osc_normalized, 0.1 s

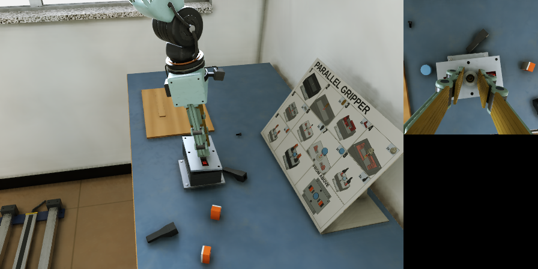R 786 222 108, 17 -4 -98, -24 -97 0, 30. Camera 629 -513 710, 16 78 -60, 98 -20 1

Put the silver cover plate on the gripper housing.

[0.000, 0.000, 0.000, 0.000, 0.000, 0.000, 1.00]
